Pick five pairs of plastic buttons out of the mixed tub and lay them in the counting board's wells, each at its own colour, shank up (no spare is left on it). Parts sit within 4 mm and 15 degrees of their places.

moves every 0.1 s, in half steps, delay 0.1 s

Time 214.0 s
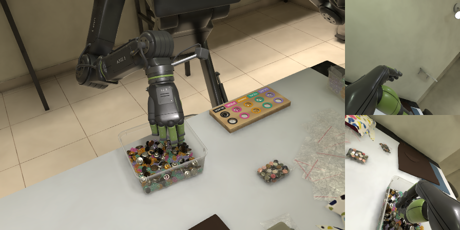C539 R486637395500600500512500401000t515541624i524550625m506551625r490540565l479539559e429623460 L569555406421512440443522579096t515512623i521394624m504394625r487393622l472396602e616608504

R488490486500488500500t500498500i500503500m500503500l501500500
R475480471500474500500t500490501i500511501m500511501r500500502l500500502
R458470452500456500500t500485501i501514501m500514501
R448460439500444500500t500486500i500514500m500513500l500500502
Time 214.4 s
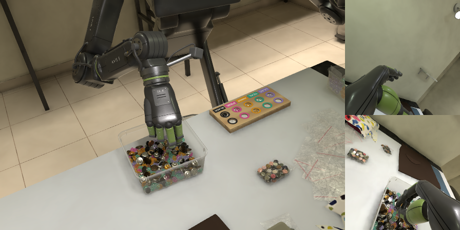C539 R484635392500600500522500402001t515539624i524554625m506555625r491540564l479539557e426621458 L570555406421512440443522579096t515512623i521394624m504394625r487393622l472396602e616608504

R449462445500450500500t500492500m500508500r499500501
R462472462498464499500
R481484482498482499500r500500501
hold
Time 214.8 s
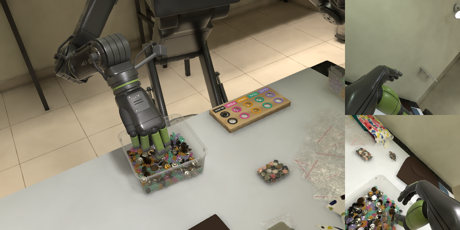C539 R474628381499600500554500416027t515526624i524568625m506568625r490540566l479539559e418612453 L569555406421512440443522579096t515512623i521394624m504394625r487393622l472396602e616608504

hold
hold
R505504512500510500500
R513514526500520500500
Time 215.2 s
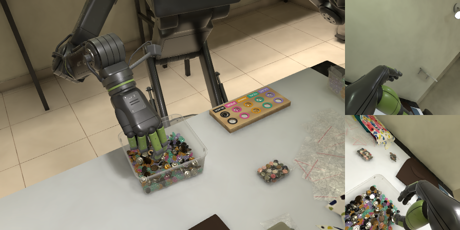C539 R473628380500600500555500416028t515525624i524568625m506568625r490540566l479539559e417611453 L569555406421512440443522579096t515512623i521394624m504394625r487393622l472396602e616608504

R520526544500534500500
R525534556500548500500
R526538562500552500500
R526536559500550500500
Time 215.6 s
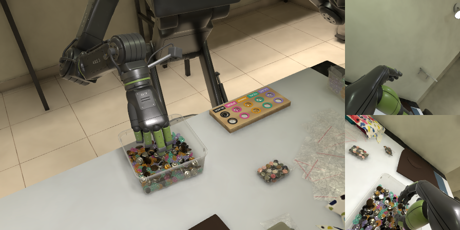C539 R478634390500600500529500404028t515525624i524568625m506568625r490540566l479539559e419617458 L569555406421512440443522579096t515512623i521394624m504394625r487393622l472396602e616608504

R518528548500542500500
R511518532500528500500
R505508515500514500500
R501502505
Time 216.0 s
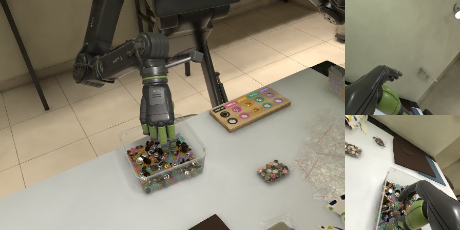C539 R481640399500600500502500400028t515525624i524568625m506568625r490540566l479539559e425625464 L570555406421512440443522579096t515512623i521394624m504394625r487393622l472396602e616608504

hold
hold
R498508503500512500500t500506500i500496500m500495500
R498518503500526500500
R501520503500532500500t500505500i500496500m500495500
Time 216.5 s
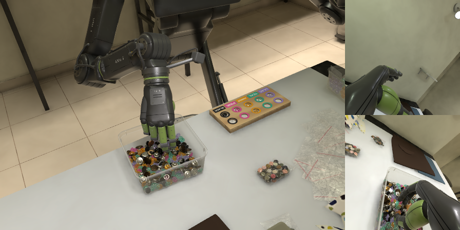C539 R481641399500600500498500400026t515526624i524567625m506567625r490540566l479539559e427626465 L569555406421512440443522579096t515512623i521394624m504394625r487393622l472396602e616608504

R501518503500532500500t500504500i500496500m500495500
R499514502500518500500t500504500i500496500m500495500
R499512502500506500500t500504500i500495500m500495500
Rt500504500i500501500m500495500
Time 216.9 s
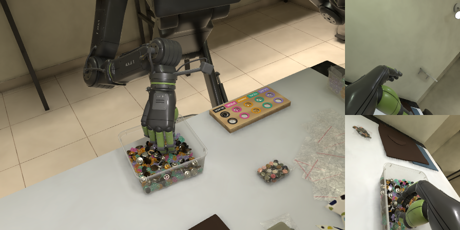C539 R481645400500600500478500402013t515533624i524562625m506560625r490540566l479539559e432628466 L570555406421512440443522579096t515512623i521394624m504394625r487393622l472396602e616608504

R499504502t500504500m500495500
Rt500504500m500495500
Rt499504500m500495500
Rt499504500
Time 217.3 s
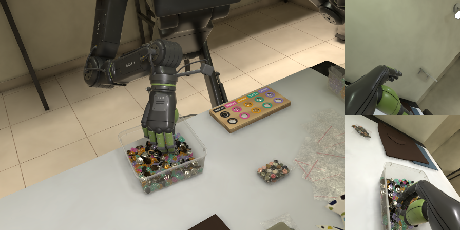C539 R481645400500600500477500403005t516538624i524562625m506554625r490540566l479539559e432628466 L570555406421512440443522579096t515512623i521394624m504394625r487393622l472396602e616608504

Rt500501499i499500500m500499499
R497496501t500506498i499496499m500497498r500500499l500500499
R497488501t500508497i499495499m500496498r500500497l500500497
R499474502
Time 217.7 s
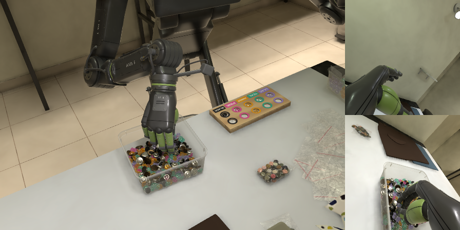C539 R481645400500600500477500403002t515540624i523562625m506551625r490540566l479539559e432628466 L570555406421512440443522579096t515512623i521394624m504394625r487393622l472396602e616608504

R499464502r500500497l501500497
R499462502m499497499r500500497l501501498
R499464502t499500501i501499501m499500500r500500503l500500503
R499476502
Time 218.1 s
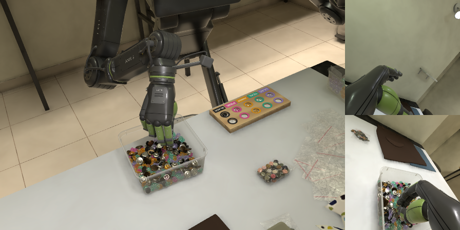C539 R481639400500600500477500403000t516543623i523558624m507551625r490540562l479540556e433627463 L569555406421512440443522579096t515512623i521394624m504394625r487393622l472396602e616608504

Ri501498501
Ri500496500
Ri500495500
Ri500497500
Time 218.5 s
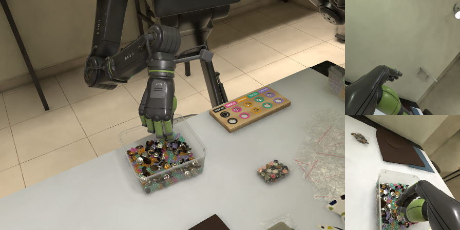C539 R481636400500600500478500403000t515542625i524555626m506551625r490540566l479539559e434626462 L569555406421512440443522579096t515512623i521394624m504394625r487393622l472396602e616608504

R497498501500498500500t500503499i500500499
R497494494500490500500t500498500i500504500m500503500
R493490484500478500500t500489500i501510500m501511500
R487484471500464500500t499483500i500513500m500514500
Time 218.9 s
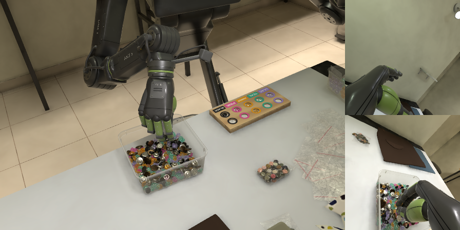C539 R481636399500600500481500402000t516542624i524554625m506552625r490540566l479539559e433626462 L570555406421512440443522579096t515512623i521394624m504394625r487393622l472396602e616608504

R484480460500450500500i499511500m500513500
R480478456498444499500i499506500
R480478456498444499500t500497500
R478476455500444500500
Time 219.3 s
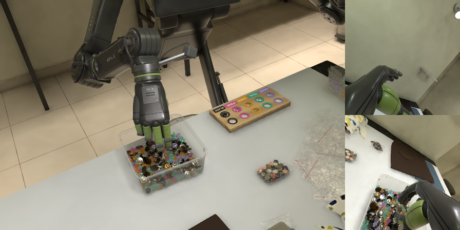C539 R478633391500600500515501401026t515526624i524568625m506567625r490540566l479539559e425621459 L569555406421512440443522579096t515512623i521394624m504394625r487393622l472396602e616608504

R479476457500446500500
R483480467498458499500
R487486478498472499500
R492492490498484499500
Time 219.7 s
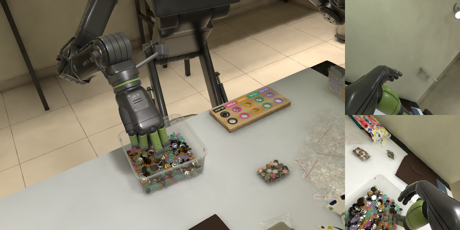C539 R474629382499600500548501412028t515525624i524568625m506568625r490540566l479539559e419613454 L569555406421512440443522579096t515512623i521394624m504394625r487393622l472396602e616608504

R497496498
hold
hold
R500502507500488500500
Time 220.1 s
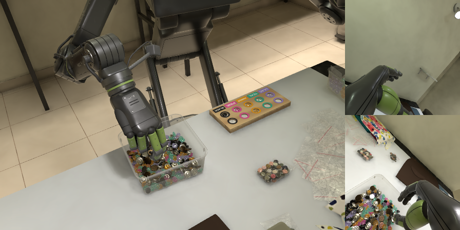C539 R473628380500600500556500417028t515525624i524568625m506568625r490540566l479539559e418612453 L569555406421512440443522579096t515512623i521394624m504394625r487393622l472396602e616608504

R502508513500472500500
R503512518500456500500
R503516523500444500500
R502518524501438498500
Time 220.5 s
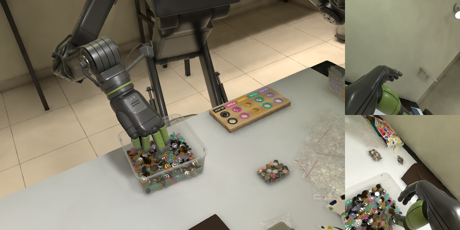C539 R473630382500600500571500430028t515525624i524568625m506568625r490540566l479539559e417611454 L569555406421512440443522579096t515512623i521394624m504394625r487393622l472396602e616608504

R502518524501436498500
R505518524500434500500
R505518524500434500500
R503518523500436500500
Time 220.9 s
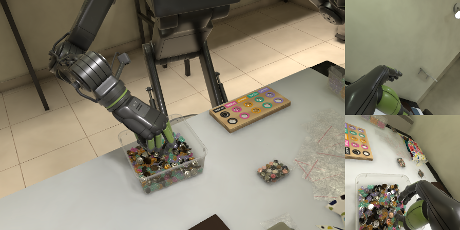C539 R474634387500600500594500465028t515525624i524568625m506568625r490540566l479539559e416609452 L569555406421512440443522579096t515512623i521394624m504394625r487393622l472396602e616608504

R502516524500436500500
R502518524500436500500
R503516523500438500500
R502512517500450500500
